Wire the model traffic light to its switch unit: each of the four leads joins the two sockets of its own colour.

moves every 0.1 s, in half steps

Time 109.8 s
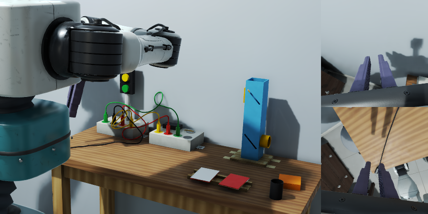C515 R431595589472596501541512410020e499536532 L407540647507565576600501490020e329511585

R476518476481514528500
R477520478481514528500
R480524479480514526500
R482528483481514524500
R484530486485510519500
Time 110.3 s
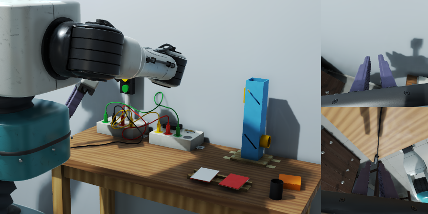C515 R425601583449585489526504404020e502547529 L407540647507565576600501490020e329511585

R488526490490508515500
R494522494494504510500
R498516496497502504500
hold
R499500498500500500500
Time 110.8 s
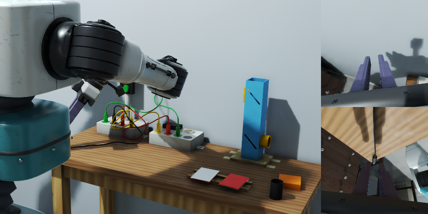C515 R423606582442581487522500402020e502553527 L407540647507565576600501490020e329511585

R500500500
hold
R496508500499498503500
R486520499498496505500
R478534496498494508500
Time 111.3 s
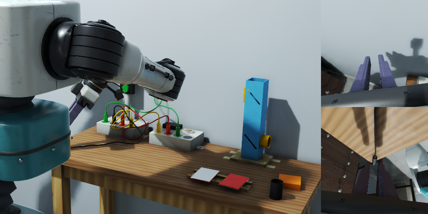C515 R421609581440579485524500403020e501554527 L407540647507565576600501490020e329511585

R470542495498494508500
R469540494498496505500
R477530494
R485520497
R492512498
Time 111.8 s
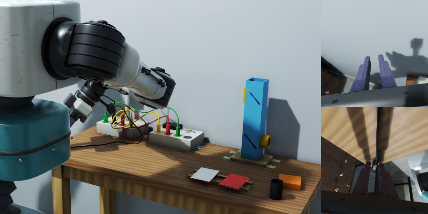C515 R415617580438576482527500404020e495559527 L407540647507565576600501490020e329511585

R495508498
hold
hold
R500500500500500500480
hold
hold
